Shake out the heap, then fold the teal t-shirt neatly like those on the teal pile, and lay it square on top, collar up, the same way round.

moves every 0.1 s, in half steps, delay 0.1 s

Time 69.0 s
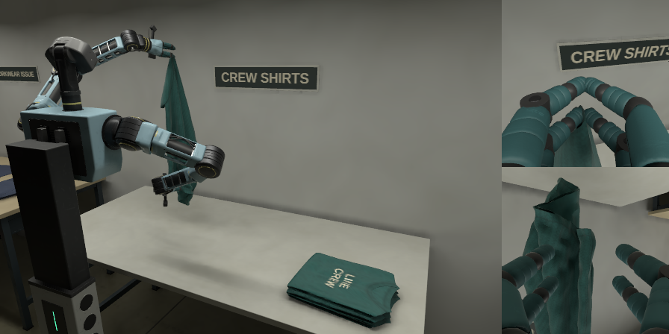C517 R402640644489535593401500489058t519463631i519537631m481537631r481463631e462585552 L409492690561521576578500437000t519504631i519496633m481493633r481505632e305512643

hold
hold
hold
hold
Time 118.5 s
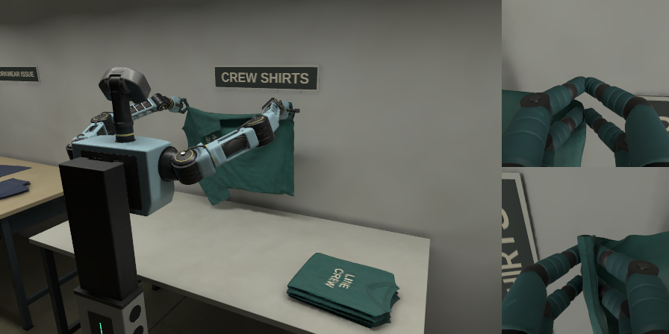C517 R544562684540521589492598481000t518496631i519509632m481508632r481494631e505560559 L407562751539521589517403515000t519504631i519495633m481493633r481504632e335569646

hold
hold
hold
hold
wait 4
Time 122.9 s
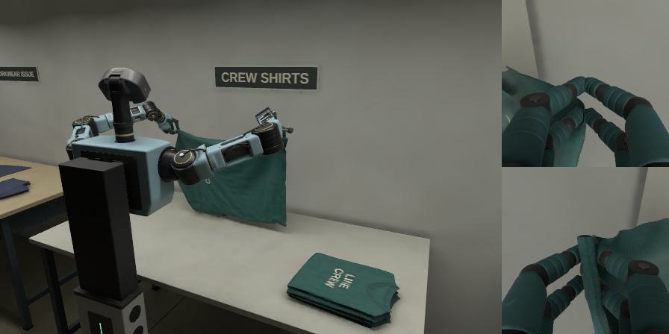C517 R532591659533559574474581447000t518496631i519509632m481508632r481494631e512563541 L396591726533559574529419552000t519504631i519495633m481493633r481504632e316572643

R476554450477502513500 L476554450476498509500
R476554450477500513500e503504488 L477556449476500509500
R477554449477500511500 L477556449476500509500
R476554450478500510500 L477554449475500508500
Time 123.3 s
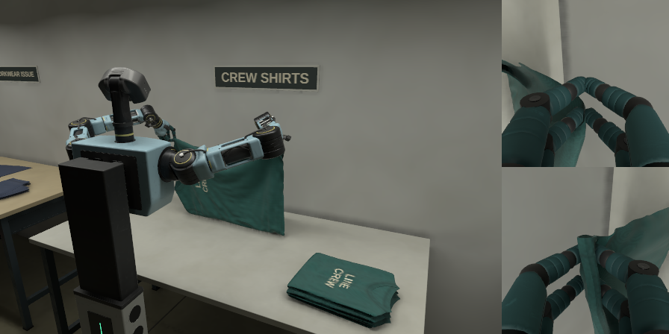C517 R528601650529570565468571437000t518496631i519509632m481508632r481494631e513565537 L392601717529570565532429562000t519504631i519495633m481493633r481505632e312574641

R476554450480500510500 L476554450479500508500e483502493
R476554450484500508500 L475554448483500506500
R477554449486500507500 L475556448486500507500
R477554449486500507500 L477554447486500507500
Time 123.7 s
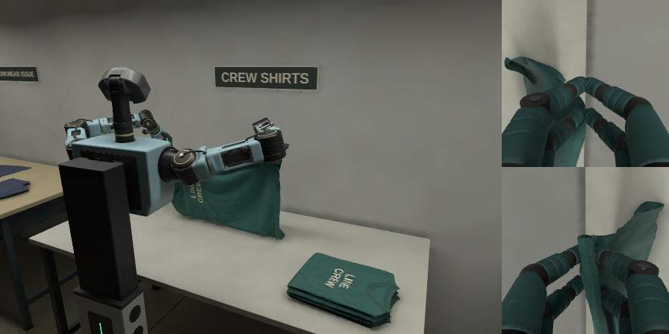C517 R524611641525578557465562430000t518496631i519509632m481508632r481494631e514567533 L389611708526578557535438570000t519504631i519495633m481493633r481505632e308575640

R476554450486500507500 L477554449486500507500
R476554450486500507500 L477554449485500505500
R476554450487500506500 L476556450485500505500
R476554450487500506500 L476554450486500507500m500542466
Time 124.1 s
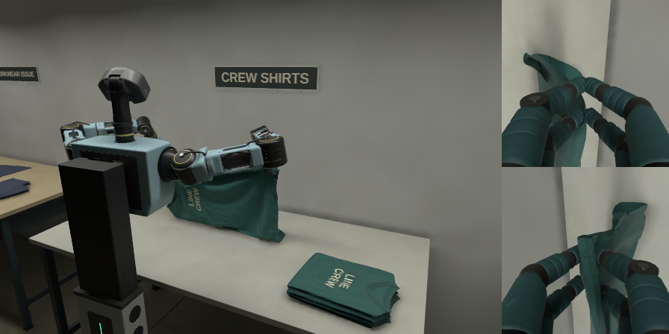C517 R521621633522583550463555425000t518496631i519509632m481508632r481494631e515571529 L385621700523583550537445575000t519504631i519495633m481493633r481505632e304577638

R475554448487500506500 L476554450486500507500
R475554448486500507500 L477554449487500506500
R477554449486500507500 L477554449487500506500
R476552450486500507500 L477554449487500506500
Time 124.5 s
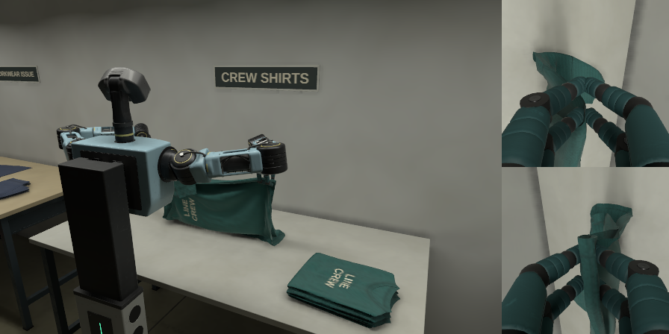C517 R517631624519588544461548422000t518496631i519509632m481508632r481494631e515575524 L381631691520588544539452579000t519504631i519495633m481493633r481505632e300580635

R476554450487498506500 L476554450485500505500
R476554450487500506500 L476554450485500505500
R476554450487500506500 L475554448487500504500
R475552448486500507500 L477554447487500506500
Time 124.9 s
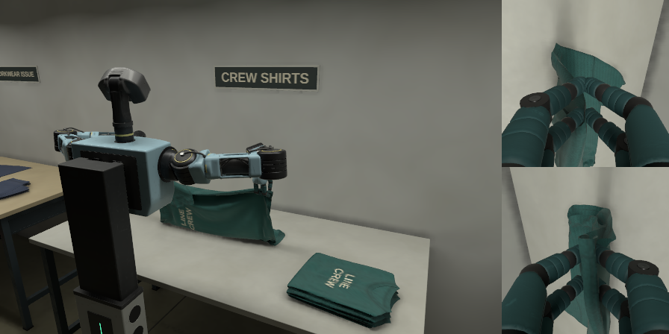C517 R513641615516591537459541418000t518496631i519509632m481508632r481494631e515578520 L377641682517592537540460582000t519504631i519495633m481493633r481505632e297582633

R475552448486500507500 L477552447487500506500
R477552447487500506500 L477552449486500507500
R476552450487500506500 L476552450486500507500
R476552450487500506500 L475554448487500506500
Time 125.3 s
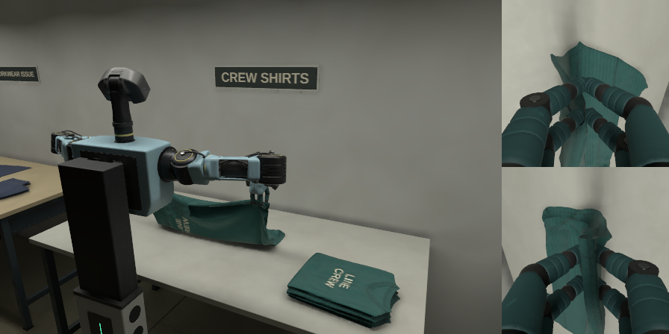C517 R509650606513595530458533415000t518496631i519509632m481508632r481494631e514581516 L373650673514595530541467585000t519504631i519495633m481493633r481505632e295585631

R475552448487498506500 L475552448489500505500e492504493
R477552447489500505500 L477552447489500505500
R477552447491500504500 L475550448491500504500
R475552448493500503500 L477552447490500503500
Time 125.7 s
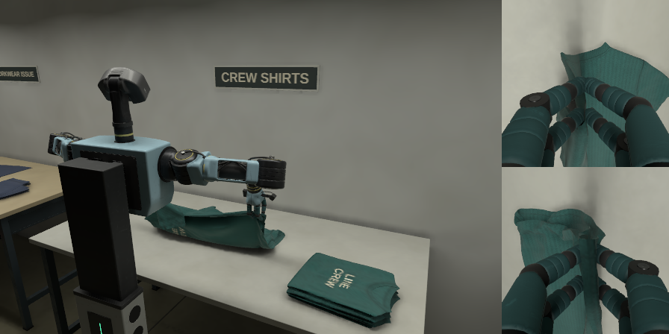C517 R505659597510597523457525413000t518496631i519509632m481508632r481494631e513584513 L369660664510597523542474587000t519504631i519495633m481493633r481505632e293586630

R474552446493500503500 L477552447492500502500
R474550446493500503500 L474552446493500503500
R474552446491500504500 L474550446493500503500
R474552446493500503500 L476552445491500504500
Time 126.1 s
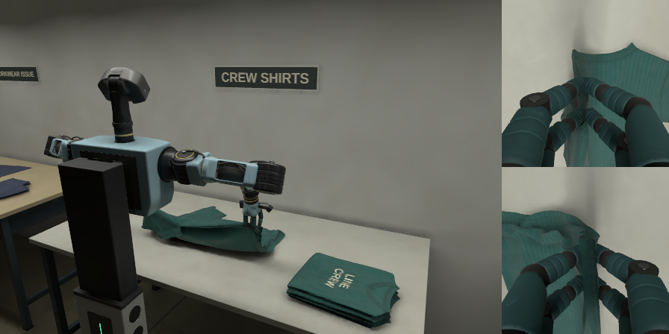C517 R500669588508598519457521412000t518496631i519509632m481508632r481494631e512586508 L365669655509598519542479588000t519504631i519495633m481493633r481505632e291588627

R475550448493500503500 L476552445491500504500
R477550447493500503500 L475550448493500503500
R476550445493500503500e500500496 L474550446493500503500
R473550444493500503500 L474550446493500503500
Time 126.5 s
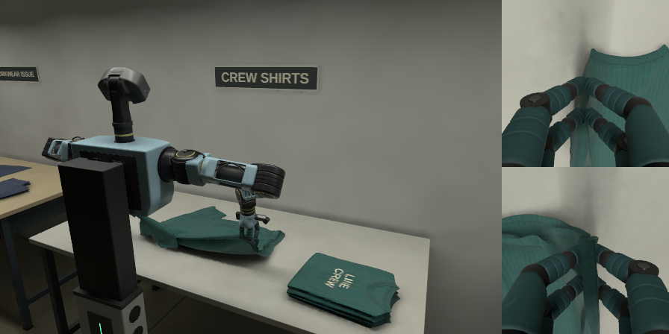C517 R496678579506599515456516411000t518496631i519509632m481508632r481494631e511587506 L361678646507599514543484589000t519504631i519495633m481494633r481505632e290591626

R473550444493500503500 L476550445493500503500
R474550446493500503500 L476550445492500502500
R474550446491500504500 L476550445492500502500
R474548446493500503500 L476550445493500503500
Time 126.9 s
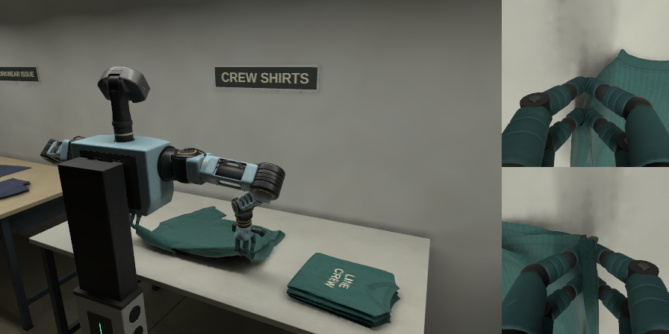C517 R492687569504599511456511411000t518496631i519509632m481508632r481494631e510587505 L357687636505599510543489590000t519504631i519495633m481494633r481505632e289593625

R477544449493500503500 L476546450493500503500
R480540454495500503500 L480540454
R483530464495500503500 L483530464495500503500
R487522473496500502500 L487522473r500460467
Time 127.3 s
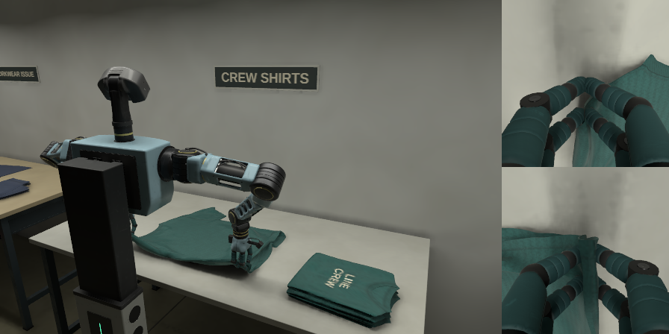C517 R488695561502600507456507410000t518496631i519509632m481508632r481494631e511588506 L353695628503600506543493590000t519504631i519495633m481494633r481505632e289596624

R492512484 L492512484
hold
hold
hold
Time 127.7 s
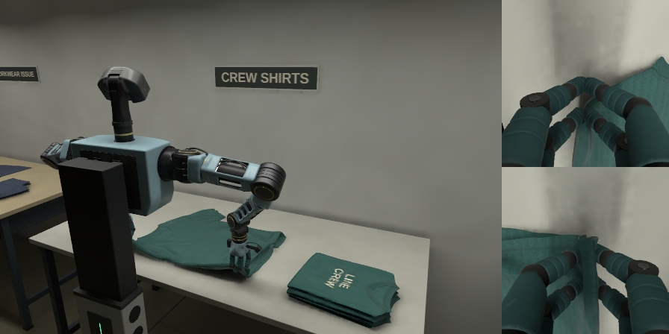C517 R487697558502600505456506410000t518496631i519509632m481508632r481494631e511588507 L352697625503600505543494590000t519504631i519495633m481494633r481505632e289597624

hold
hold
R500500500 L500500500
R501500502 L501500502
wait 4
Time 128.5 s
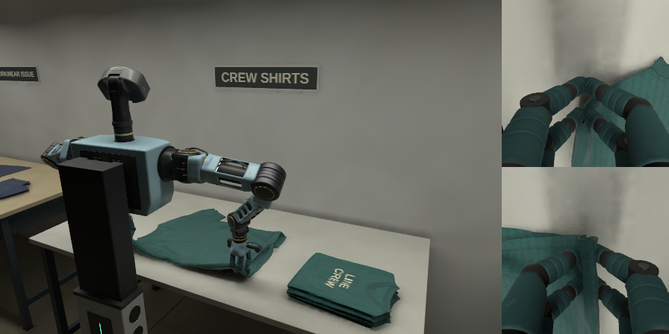C517 R487697559502600505456506410000t518496631i519509632m481508632r481494631e511588508 L352697626503600505543494590000t519504631i519495633m481494633r481505632e290597624

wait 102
B493500500
B478500500
B464500500
B457500500
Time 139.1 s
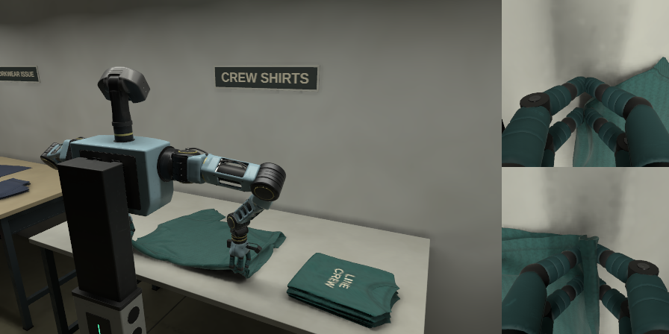C517 R486698557501600505456505410000t518496631i519509632m481508632r481494631e510588504 L352698624502600504543495590000t519504631i519495633m481494633r481505632e288597621

B459500500
B471500500
hold
hold
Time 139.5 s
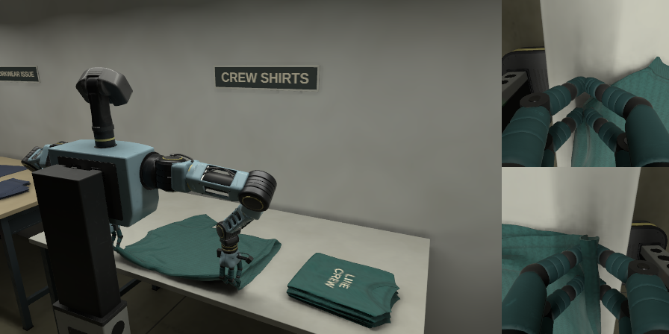C517 R478697539502600506456507410000t518496631i519509632m481508632r481494631e503588489 L344697605503600506543493590000t519504631i519495633m481494633r481505632e282597606

hold
hold
R495498489500500500500
hold
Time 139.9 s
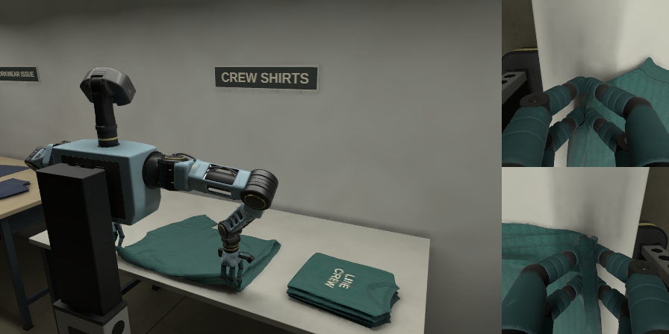C517 R480698542501600505456505410000t518496631i519509632m481508632r481494631e503588490 L345698609502600504543495590000t519504631i519495633m481494633r481505632e282597606

hold
hold
hold
hold
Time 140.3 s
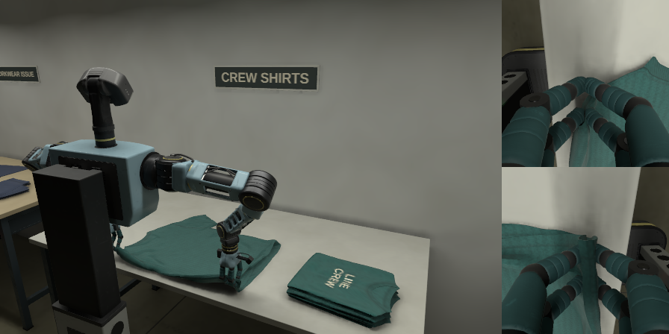C517 R479697540502600505456505410000t518496631i519509632m481508632r481494631e503588490 L344697607503600505543494590000t519504631i519495633m481494633r481505632e282597606

hold
hold
hold
hold
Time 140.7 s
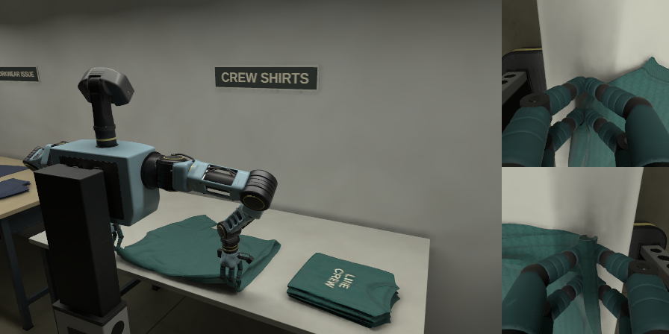C517 R479697540502600505456505410000t518496631i519509632m481508632r481494631e503588490 L344697607503600505543494590000t519504631i519495633m481494633r481505632e282597606

hold
hold
hold
hold
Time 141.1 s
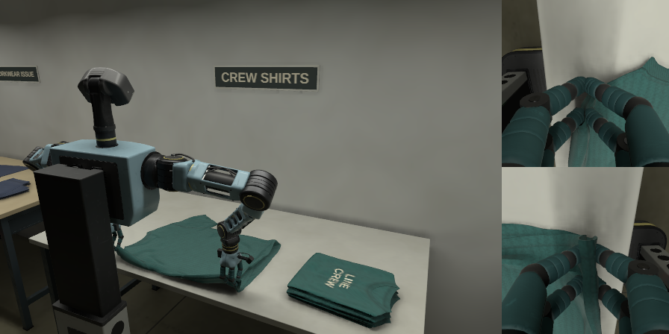C517 R479697541502600505456505410000t518496631i519509632m481508632r481494631e503588490 L344697607503600505543494590000t519504631i519495633m481494633r481505632e282597606

hold
hold
hold
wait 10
R501492502 L501492502
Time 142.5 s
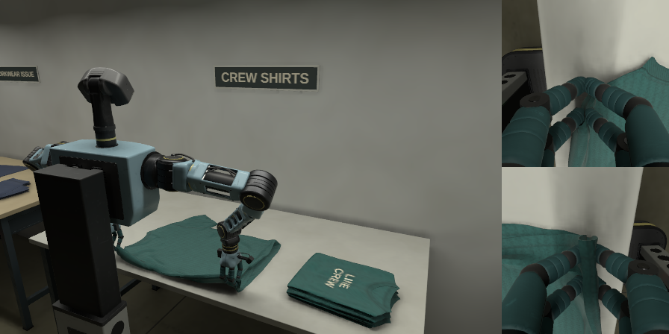C517 R479697540502600505456505410000t518496631i519509632m481508632r481494631e503588490 L344697607503600505543494590000t519504631i519495633m481494633r481505632e282597606

R503486505498500501500 L502484504498500501500
R504474509 L504472509
R506466513496500502500 L506462513496500502500
R509456518 L510452517496500502500
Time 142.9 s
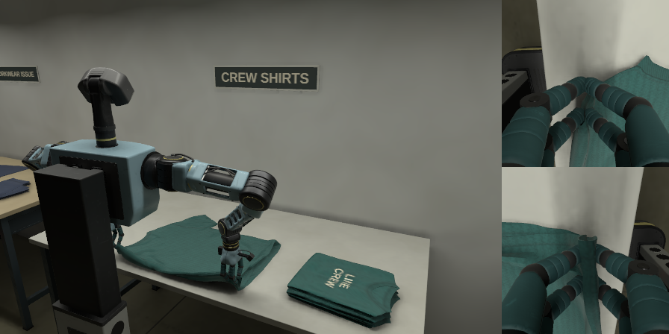C517 R480695542501600504456504410000t518496631i519509632m481508632r481494631e503588488 L345694609502600504543495590000t519504631i519495633m481494633r481505632e281596606

R510452520496500500500 L512446521495500503500
R511450523496500500500 L512444525
R512450525494500501500 L512442525495500503500
R511450528 L513444527
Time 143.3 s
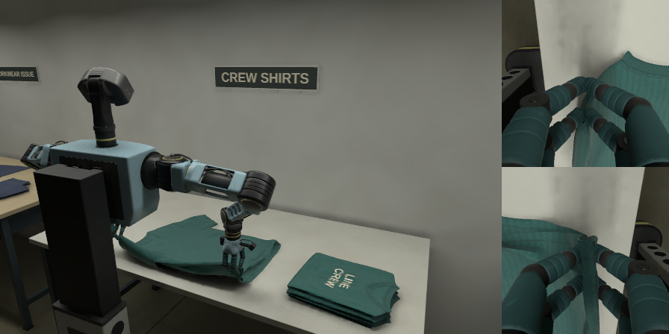C517 R482686545501600502456502410000t518496631i519509632m481508632r481494631e502587485 L347685612501600502544498590000t519504631i519495633m481494633r481505632e280593605

R511450528 L514444529
R511452528 L515446531
R514452529 L513448531
R515454531 L514448533
